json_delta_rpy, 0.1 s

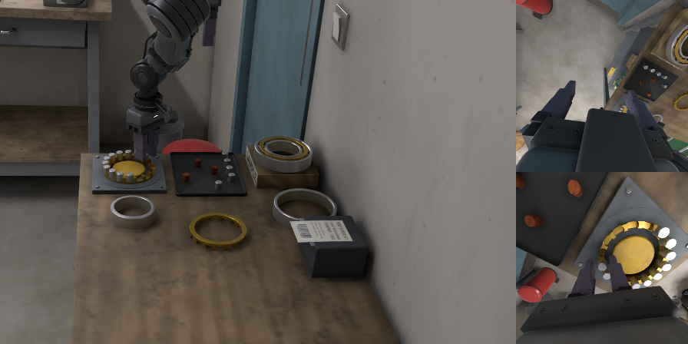R 265 -212 894, 0 0 -100, -87 -50 0, 28. L 462 -30 1123, 0 0 -100, 0 -100 0, 94. Base. Camera -242 -1711 1726, 42 77 -48, 90 -43 10

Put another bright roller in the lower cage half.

{"right": {"position": {"x": 0.0, "y": 0.0, "z": 4.5}, "rotation": {"roll": 0.0, "pitch": 0.0, "yaw": -0.3}}}
